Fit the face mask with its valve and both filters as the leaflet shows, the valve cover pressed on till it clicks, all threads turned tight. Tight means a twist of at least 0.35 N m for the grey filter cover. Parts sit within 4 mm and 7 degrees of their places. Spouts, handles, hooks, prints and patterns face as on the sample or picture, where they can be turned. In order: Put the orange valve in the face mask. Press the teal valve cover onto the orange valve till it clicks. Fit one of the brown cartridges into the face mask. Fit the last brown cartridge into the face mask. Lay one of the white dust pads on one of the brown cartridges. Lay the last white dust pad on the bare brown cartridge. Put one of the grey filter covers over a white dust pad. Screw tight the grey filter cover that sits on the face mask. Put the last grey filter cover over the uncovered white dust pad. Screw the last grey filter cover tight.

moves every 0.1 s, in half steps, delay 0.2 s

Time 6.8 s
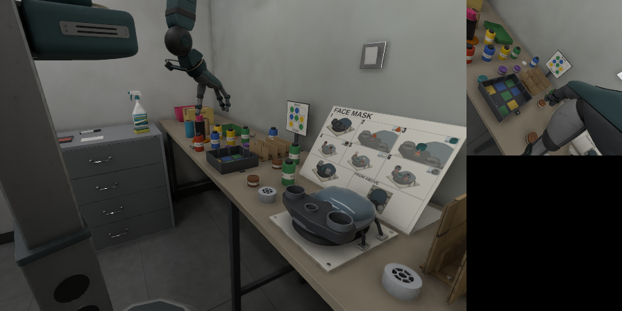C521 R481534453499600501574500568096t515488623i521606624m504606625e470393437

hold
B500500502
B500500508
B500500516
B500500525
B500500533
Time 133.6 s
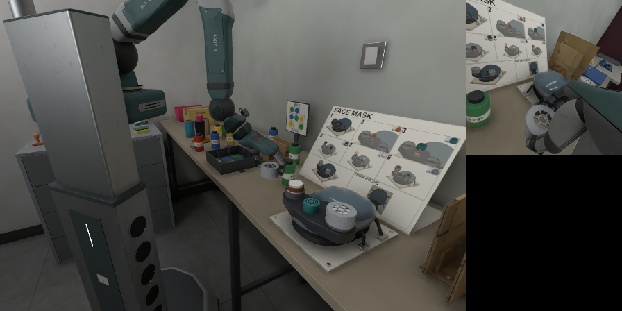C521 R528570417524593527576500435053t515513624i521581626m504582625e479436422

R533478421500516500500
R531488423500514500500
R529492428500512500500
R522494444500508500500
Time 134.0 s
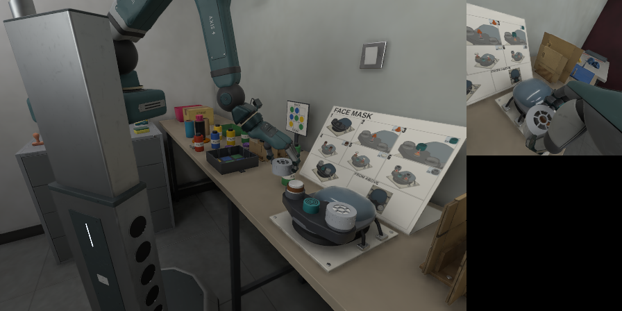C521 R536565401527593525569500427053t515513624i521581626m504582625e475433416

R514496461500506500500
R506498479
hold
hold
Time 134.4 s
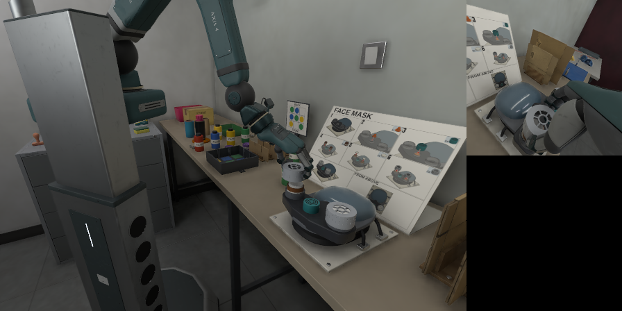C521 R539564392527593524565500424053t515513624i521581626m504582625e474434412

hold
R503512503
R507524507500498500500
R507526504
R504522501
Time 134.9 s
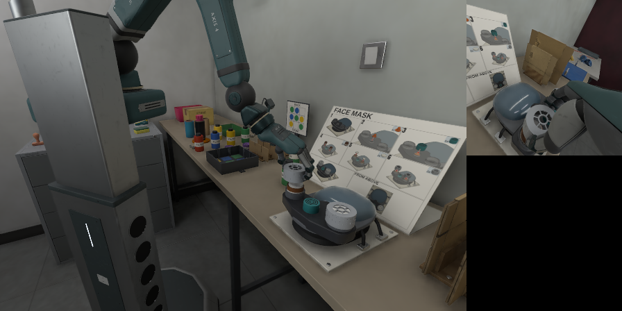C521 R540565392527593524565500424053t515513624i521581626m504582625e476436412

R500518500
R499518501
R500518500
R500518500
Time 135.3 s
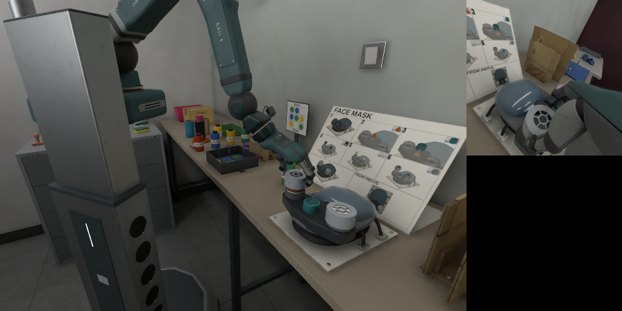C521 R541570393527593524565500424053t515513624i521581626m504582625e479440411

R500516500
R500512500
R499508499
hold
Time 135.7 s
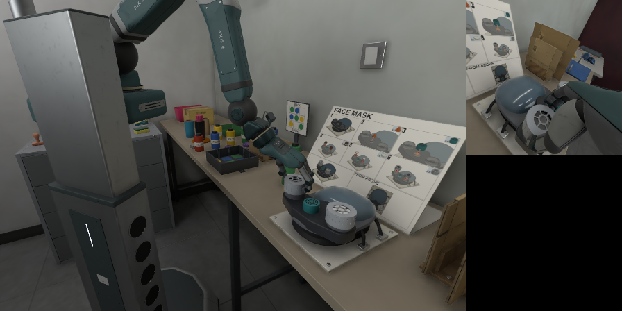C521 R541574393527593524565500424053t515513624i521581626m504582625e480442410

R499504499
hold
Rt499513499i499492499m501496500
R499500499t500504500i500497500m500499500
R499498499t500499500i500501500m500501500
R499498499t500497500i500503500m500503500
